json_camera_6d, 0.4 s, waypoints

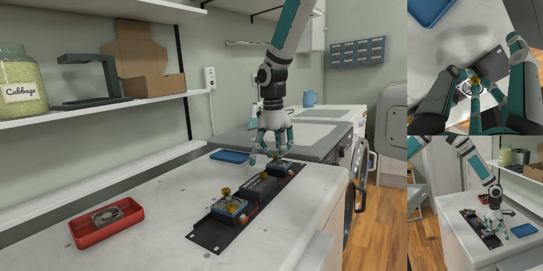R 230 62 732, 11 97 24, 73 9 -68, 17, tips 0 -16 146, 89 -29 145, 11 13 145, -9 14 146, -89 -29 145. Base. Camera 313, -11 -96 -24
{"arm": {"position": [0.230, 0.062, 0.732], "rotation": [0.679, -0.246, 0.692, 0.727, 0.087, -0.682], "gripper": 0.017, "thumb": [0.000, -0.016, 0.146], "index": [0.089, -0.029, 0.145], "middle": [0.011, 0.013, 0.145], "ring": [-0.009, 0.014, 0.146], "little": [-0.089, -0.029, 0.145]}, "base": [0.000, 0.000, 0.000]}

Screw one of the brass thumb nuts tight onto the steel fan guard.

{"arm": {"position": [0.230, 0.062, 0.731], "rotation": [0.789, -0.228, 0.570, 0.605, 0.126, -0.787], "gripper": 0.021, "thumb": [0.000, -0.019, 0.145], "index": [0.091, -0.029, 0.144], "middle": [0.012, 0.015, 0.145], "ring": [-0.012, 0.016, 0.146], "little": [-0.091, -0.030, 0.144]}, "base": [0.000, 0.000, 0.000]}
